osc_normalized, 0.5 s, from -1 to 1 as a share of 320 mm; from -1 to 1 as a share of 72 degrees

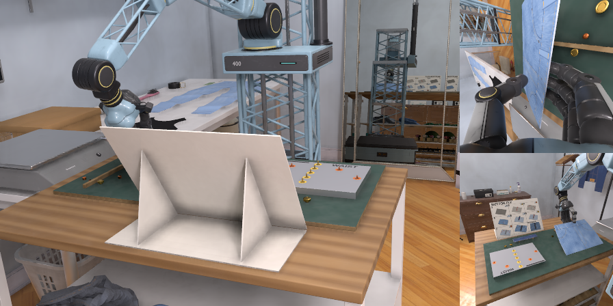R 738 -113 143, -66 -1 -76, 75 2 -66, 32, tips 0 -29 176, 30 27 178, 0 27 178, -30 27 178. Base. Camera 1952 777 520, -86 -43 -29, -43 90 -7

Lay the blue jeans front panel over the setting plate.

[-0.061, -0.001, 0.092, 0.000, 0.027, 0.000, 0.90, 0.000, 0.058, -0.020, 0.000, -0.034, -0.008, 0.000, -0.030, -0.008, 0.000, -0.029, -0.009, 0.000, 0.000, 0.000]
